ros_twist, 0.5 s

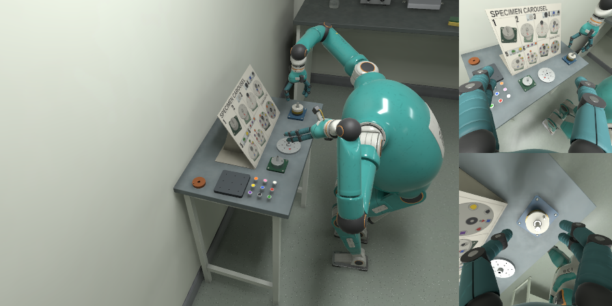R 395 -173 109, 0 -1 -100, -80 -60 0, 76, tips 0 -47 145, 12 46 146, -12 46 146. L 301 300 298, 61 -60 -52, -66 -75 9, 126, tips 0 75 145, 12 -74 147, -12 -74 147. Base. Camera 204 1354 1143, 26 -69 -67, -96 -28 -8

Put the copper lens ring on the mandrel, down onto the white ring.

right_twist: {linear: {x: 0.138, y: -0.093, z: 0.153}, angular: {x: 0.19, y: -0.99, z: -0.26}}
right_gripper: {position: 0.079}
right_thumb: {thumb_x: 0.000, thumb_y: 0.000, thumb_z: 0.000}
right_index: {index_x: 0.000, index_y: 0.000, index_z: 0.000}
right_middle: {middle_x: 0.000, middle_y: 0.000, middle_z: 0.000}
left_twist: {linear: {x: 0.000, y: 0.000, z: 0.000}, angular: {x: 0.00, y: 0.00, z: 0.00}}
left_gripper: {position: 0.126}
left_thumb: {thumb_x: 0.000, thumb_y: 0.000, thumb_z: 0.000}
left_index: {index_x: 0.000, index_y: 0.000, index_z: 0.000}
left_middle: {middle_x: 0.000, middle_y: 0.000, middle_z: 0.000}
cmd_vel: {linear: {x: 0.000, y: 0.000}, angular: {z: 0.000}}
